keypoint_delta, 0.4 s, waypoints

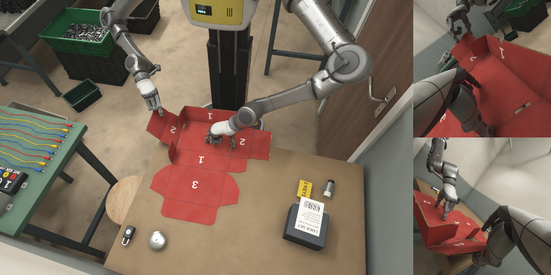R -263 853 680, 23 82 -52, 33 -57 -75, 36, tips 13 14 134, 16 86 135, 7 47 80, -11 43 72. L -14 943 570, -5 99 -14, 98 2 -19, 73, tips 9 11 132, 16 -109 135, 7 -47 80, -11 -43 72. Base. Camera 1808, -6 84 53, 100 7 0

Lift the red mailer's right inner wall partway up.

R563456455489512547504537551t500503501m500500500r501500500 L501510501487500504516502498t501495501i503511503m500500500r500500500 B500500500
